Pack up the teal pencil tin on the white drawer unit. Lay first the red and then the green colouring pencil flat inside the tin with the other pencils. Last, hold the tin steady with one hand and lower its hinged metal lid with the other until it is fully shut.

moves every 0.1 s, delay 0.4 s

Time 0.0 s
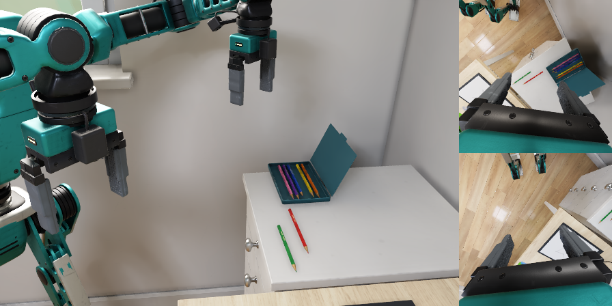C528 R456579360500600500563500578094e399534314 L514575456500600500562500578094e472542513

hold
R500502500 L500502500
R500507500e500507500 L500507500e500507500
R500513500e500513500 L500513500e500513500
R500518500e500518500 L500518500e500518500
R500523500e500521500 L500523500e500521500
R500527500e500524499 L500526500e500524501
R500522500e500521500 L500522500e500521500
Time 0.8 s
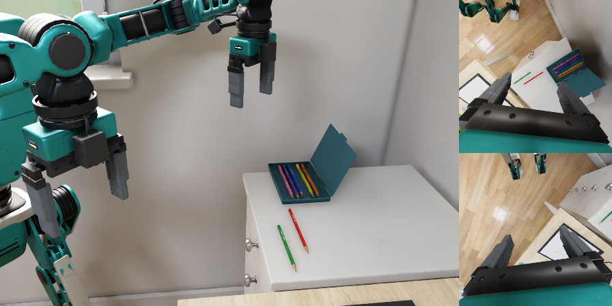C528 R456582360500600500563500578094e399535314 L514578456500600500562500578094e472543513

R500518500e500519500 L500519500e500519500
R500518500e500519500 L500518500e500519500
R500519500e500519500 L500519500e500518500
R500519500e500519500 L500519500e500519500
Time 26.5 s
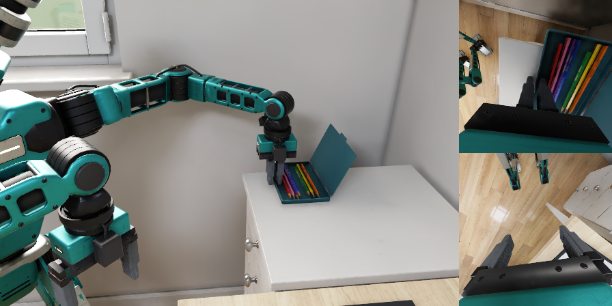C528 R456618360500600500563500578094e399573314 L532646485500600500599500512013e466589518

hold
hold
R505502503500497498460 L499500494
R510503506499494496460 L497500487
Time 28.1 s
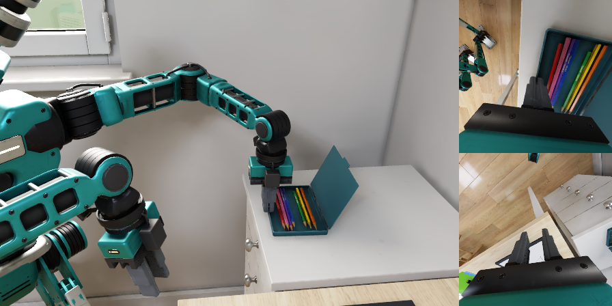C528 R475625372526596502525491597026e406578321 L525646451500600500600500505002e478584507

R522507515499486490500 L494500472500502500500
R521506515499486491500 L496501478
R519506512499488492500 L497501486500501500500
R515505510499490493500 L497500491500501500510
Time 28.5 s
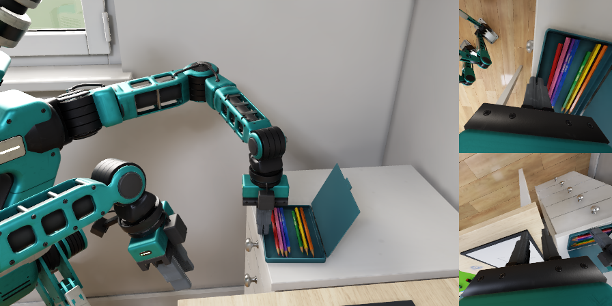C528 R485629379540591508500491600026e409582325 L521646431500600500600500500002e486580495

R511503507500493495500
R507502505500496496500
R503501503500498498500
R501500502
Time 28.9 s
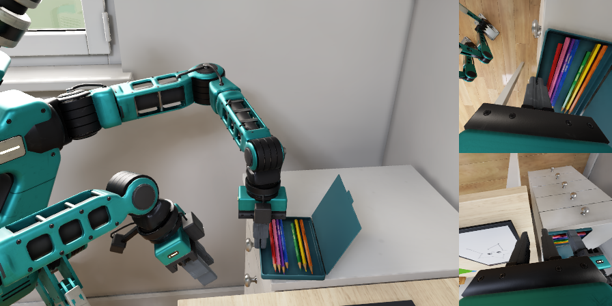C528 R495632386550585516478494597026e412586328 L519646421500600500600500498002e489579487

hold
R500500500
hold
hold
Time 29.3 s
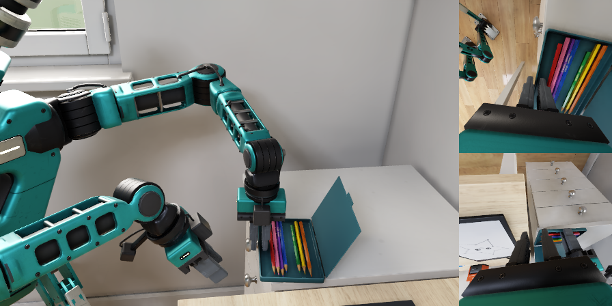C528 R498633388553582520470496595026e413588329 L518646420500600500600500498012e489579487

R504502502500497498500 L501491500
R509504506499494496500 L502480500
R516510511499493495500 L507471499500500499500
R522516513500492495500 L514466500500500497516e499487498
R523521512500494496500 L527466500500500495500
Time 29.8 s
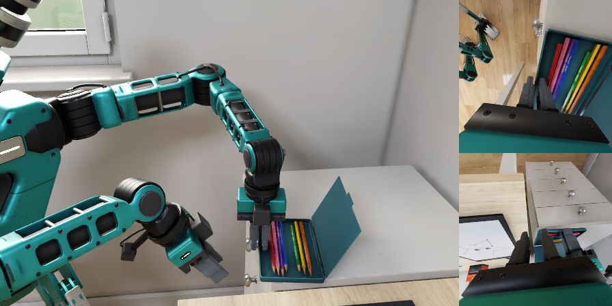C528 R498633388553582520470496595026e413588329 L518646420500600500600500498012e489579487

R521523511 L537467499500500493500
R518520509 L542468499500500492500
R513515506 L543468500500500491500
R508510503500500499500 L544469500500500491500
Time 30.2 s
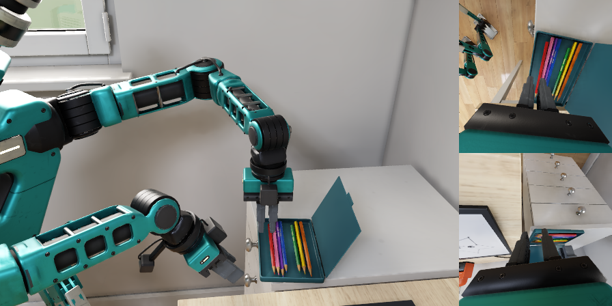C528 R506638393556578526459499591026e415592334 L523632420503600500600497498012e489575487

R504505502 L544472499500500492500
R502502501 L542480499500500494500
L538489499500500495500e503494475
L531496499e501496477
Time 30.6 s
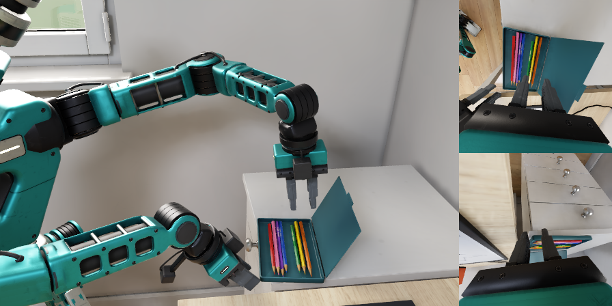C528 R513646397557578526458500591026e419597343 L542618420515599500599485498028e490571481

L524499499500500498500
R500500500 L516502499
L509502500
hold
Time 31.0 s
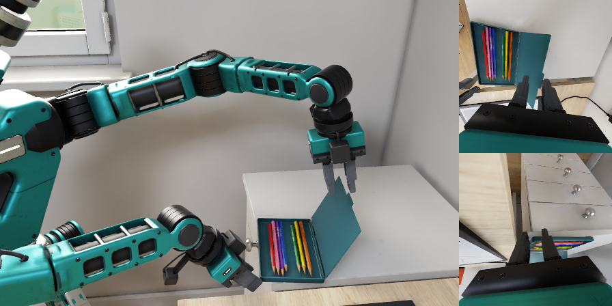C528 R514647397557578526458500591026e419598344 L559610420523597500597477498028e492567470

hold
hold
hold
hold
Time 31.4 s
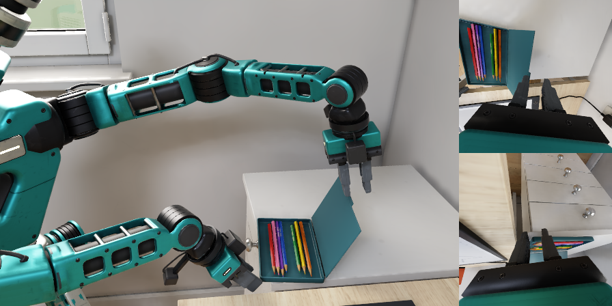C528 R514647397557578526458500591026e419598344 L565611420524597500597476498028e493568462

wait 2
R503501501 L498504499
R506502502 L496509499499500500486
R506502503 L495512500
R505501502 L494513501500500500500
R504501502 L494511500
R503501501 L496508500
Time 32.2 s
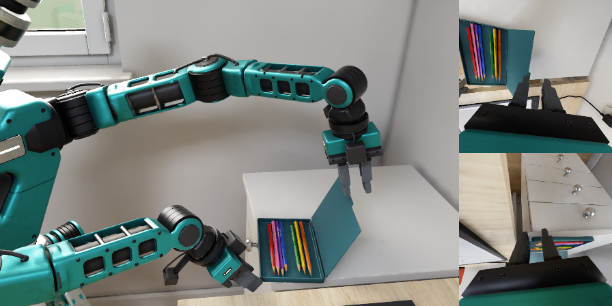C528 R514647397557578526458500591026e420598345 L565611420524597500597476498028e493568463

R502500501
L499500500
L496498501500500498500
L491496501500500496500
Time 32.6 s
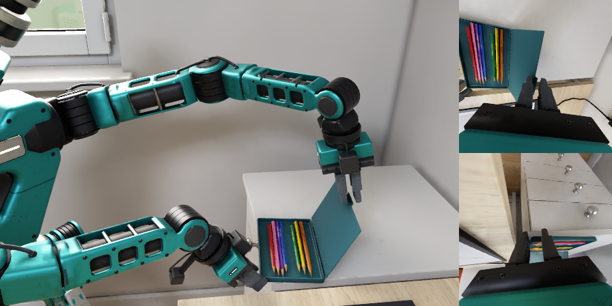C528 R517648398557578526458500591026e421599348 L563617420524597499597476498014e493570467

L485495501500500494500
R500500500 L480495501500500492500
L476496501499500490500
L473498501499500489500
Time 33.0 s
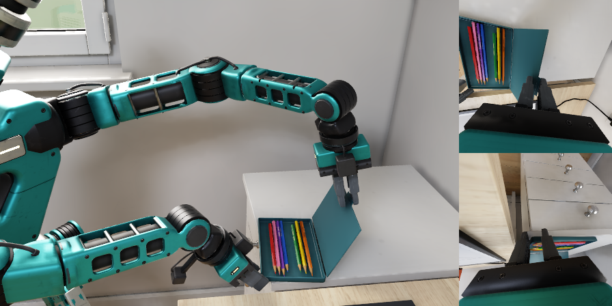C528 R517648398557578526458500591026e421599349 L562617420525597499597475498014e493570469

L470502501500500488500
L468505501500500487500e491503524
L468509501500500487500e492504520
L470512501500500488500e494507517
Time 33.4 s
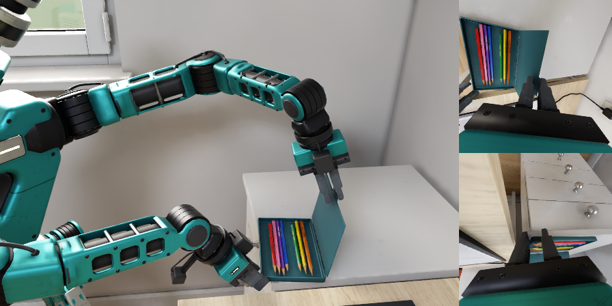C528 R517648398557578526458500591026e421599349 L553615420537593499593463498014e490570481

L472515501499500488500
L475517501500500488500
L478519501500500489500
L480521501500500489500
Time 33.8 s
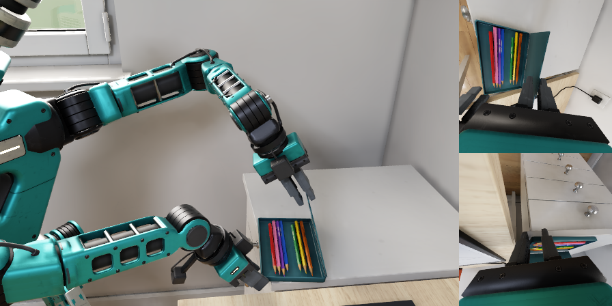C528 R517648398557578526458500591026e421599349 L539617421555583499583444498014e486572491

R501500501 L483522501500500489500
L486522500500501490500
L489520500499501492500
L491518500499500493500
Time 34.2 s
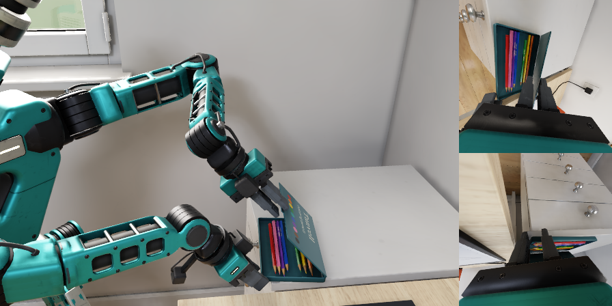C528 R517648398557578526458500591026e421599349 L527625421572570499570428499014e485577495

L494516500500500493500
L496515501500500494500e504511492
L497513501500500495500
L498510500500500496500
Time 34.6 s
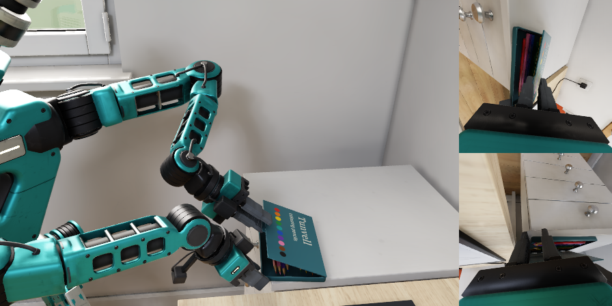C528 R517648399557578526458500591026e421599350 L522633421580560498560420499014e487580493

L498508500500500497500
L499506500500500498500e502508498
L500504500e500508500
L500503501500500499500e499505500
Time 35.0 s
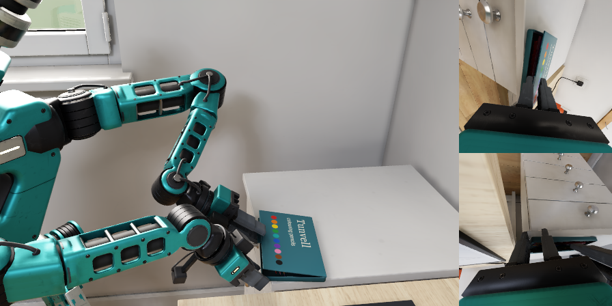C528 R517648399557578526458500591026e421599350 L519640422586552498552414499014e489584489

L500502500e499504501
L500501500
L500501501
L500501500500500499500
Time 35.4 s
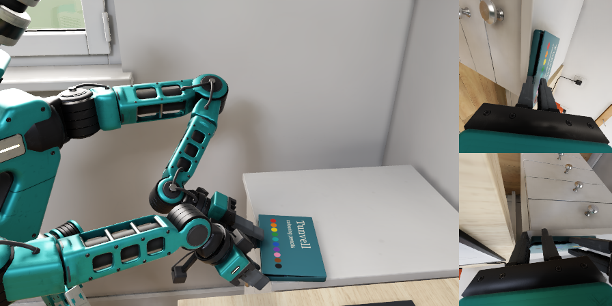C528 R517648399557578526458500591026e421599350 L519643422587549498549413499014e490586488

L500501500
R500500501 L500501500
R501500501
L500501500
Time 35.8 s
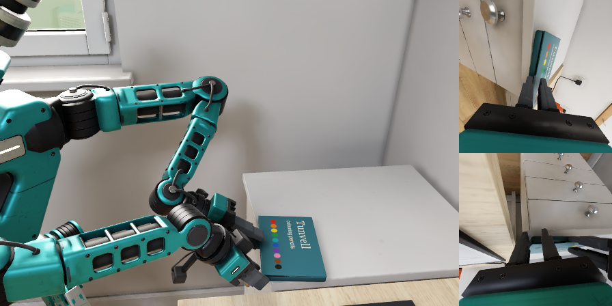C528 R517648399557578526458500591026e421599350 L519644422588548498548412499014e489588488

L500502500
hold
L499501500
L497500500
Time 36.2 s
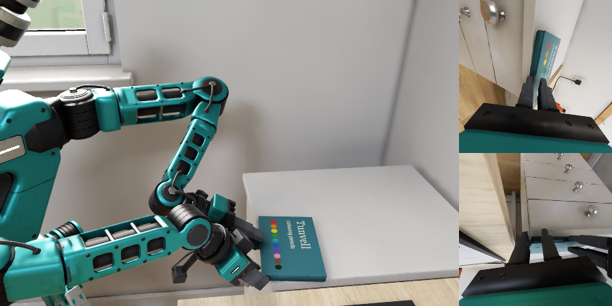C528 R517648399557578526458500591026e421599350 L519644422588547498547412499014e490588487

L494500501
L493500501
L495500500
hold
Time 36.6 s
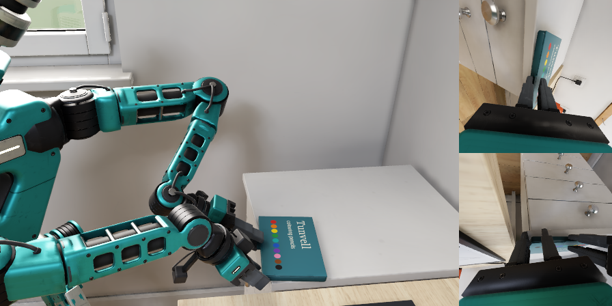C528 R518648399557578526458500591026e421599350 L519644422588547498547412499014e490588487

hold
hold
R493495497 L501491500
R486490494 L503484500
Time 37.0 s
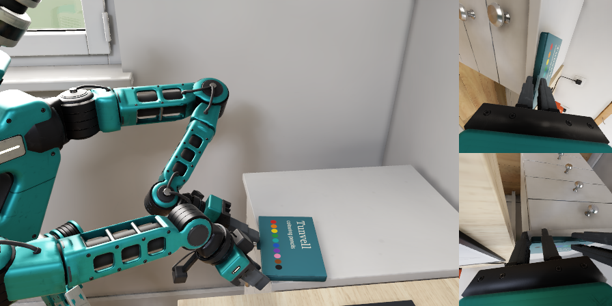C528 R518648399557578526458500591026e421599350 L516644422588547498547412499014e490589487

R481485491 L510486499501500505500
R478482490 L520491498501500509500
R474476488 L527495498501500512500
R471472487500500501534 L530499498500500515500
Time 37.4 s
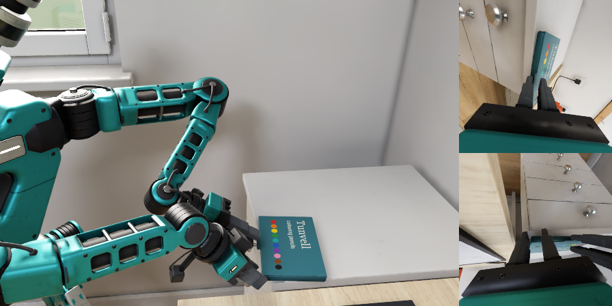C528 R515646398557578526458500591026e421598348 L517642422588547498547412499014e490588487

R471472487 L529500498500500514500
R473474488 L526500498500500512500
R477478490 L520503498500500510500
R481482492 L514507498500500507500e502495495
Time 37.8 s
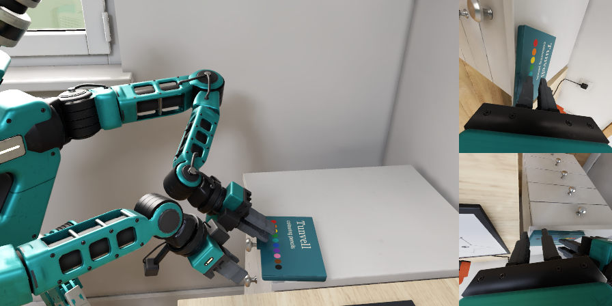C528 R505637393558577526459500591026e416593335 L526638421580560499560420498014e488585492

R486487494 L507509499
R491491496 L503508501
R495495498 L501505506
L502503511500499501500
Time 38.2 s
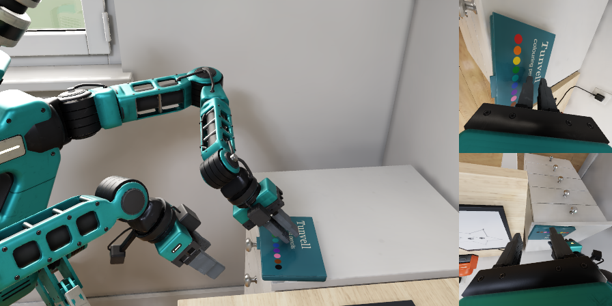C528 R494626388557578526459500591060e409586324 L536640421568573499573432498014e487583492

R501500500 L504503517
L505503523501498500500
L505503529501498500500
L506503534500498500500
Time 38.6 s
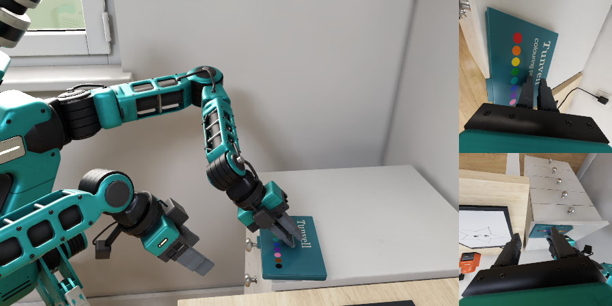C528 R490623386557578526459500591060e406584321 L538642422567574498574433499014e487582492

L508503539500497500500
L509503544501496501500
L509503547501497501500
L509503549501497500500
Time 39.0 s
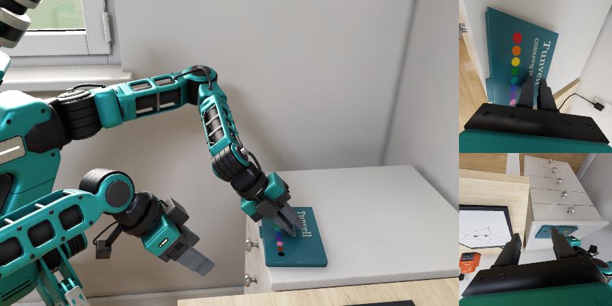C528 R490623386557578526458500591060e406584321 L540642432567574500574433500014e483584499

L510503549500496500500
L510503548500496500500
L509503546501496501500
L508503544501497501500
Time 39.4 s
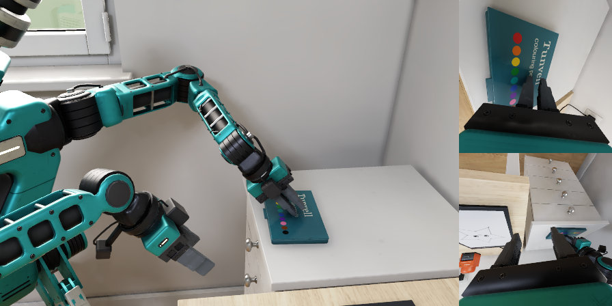C528 R490623387557578526458500591060e406584321 L544642450567574502574433503014e474587511

L507503538501497500500
R500500500 L506503533501497500500e486507508
L505503527
L504503522500498501500
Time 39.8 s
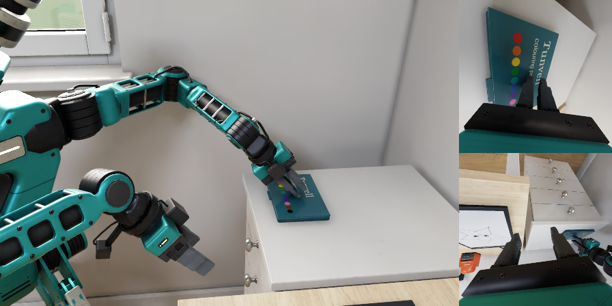C528 R490623386557578526458500591060e406584321 L547642470567574505574433507014e463590520

L502503517
L501503512
L501503507501499500500
hold
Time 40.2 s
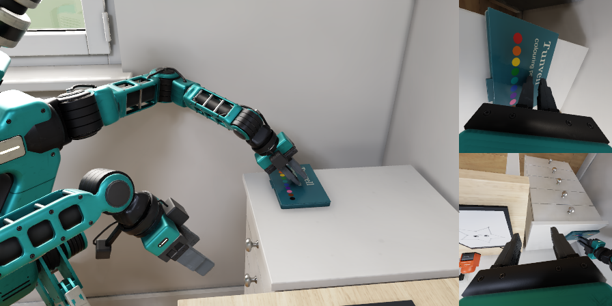C528 R490623386557578526458500591060e406584321 L550642483567574507574433509014e457592524

hold
L499494501
L497483501500500501531
L491474498500500500500
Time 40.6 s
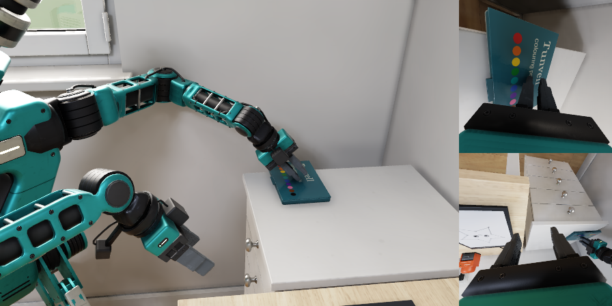C528 R490623386557578526458500591060e406584321 L551642487567574508573433510014e455593525

L484470497
L476470495e488507505
L470473494
L471477494
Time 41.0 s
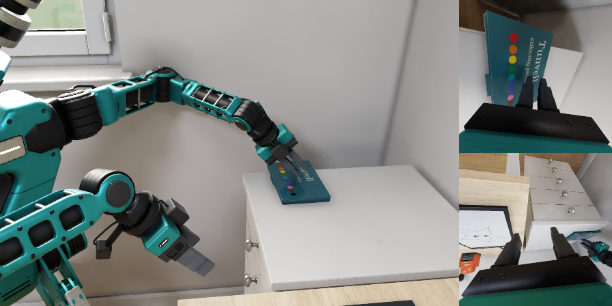C528 R490623386557578526458500591060e406584321 L549637487566575508574433510015e454593526

L476482495
L482487496
L487491497
L494495499
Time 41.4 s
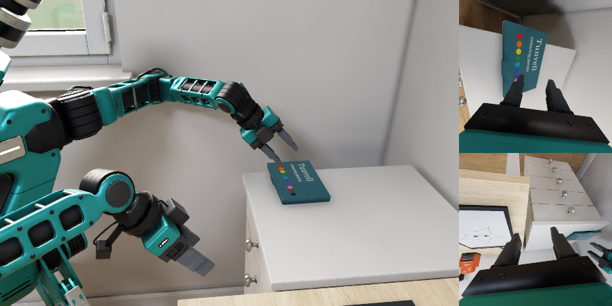C528 R490623386557578526458500591060e406584321 L538624484567574508574433509045e449595528

L498499501
hold
hold
hold
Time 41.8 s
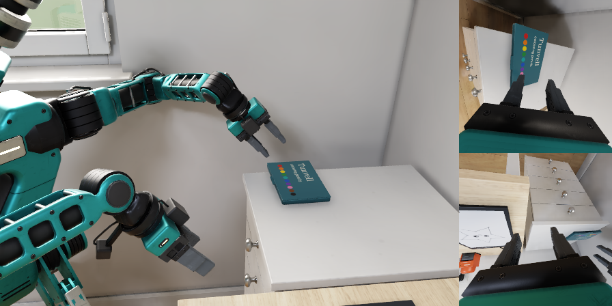C528 R490623386557578526458500591060e406584321 L531619482566574508574433509045e445596529

hold
hold
hold
hold
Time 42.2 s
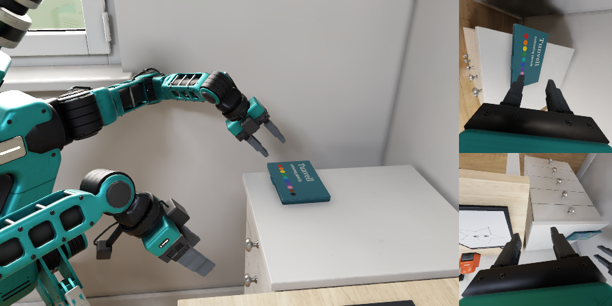C528 R490623386557578526458500591060e406584321 L531619482566574509574433509045e445596529

hold
hold
hold
hold
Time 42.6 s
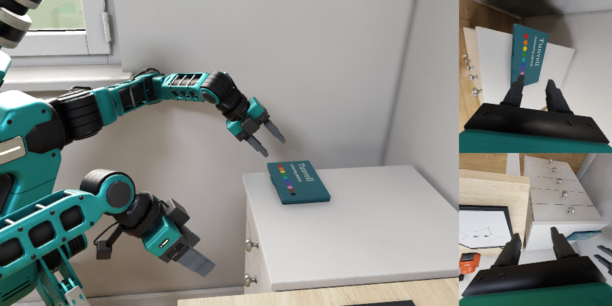C528 R490623386557578526458500591060e406584321 L531619482566574509574433509045e445596529

done
